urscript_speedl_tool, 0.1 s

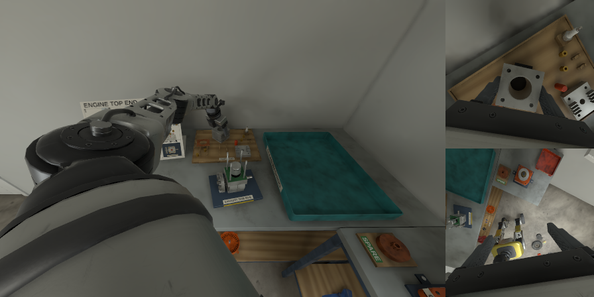R 370 12 -65, 0 100 0, 60 0 -80, 110. L -12 491 695, 22 95 24, 73 0 -68, 74. Base. Head 53 42. Camera 553, 0 67 74, 100 0 0

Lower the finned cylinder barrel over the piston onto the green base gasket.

speedl(in_tool([0.000, 0.000, 0.000, 0.00, 0.00, 0.00]), a=5) # right
rq_move(0) # right
speedl(in_tool([0.036, 0.000, -0.104, -0.04, -0.06, 0.28]), a=5) # left
rq_move(104) # left
set_base([0.000, 0.000, 0.00])
set_head([0.00, 0.00])
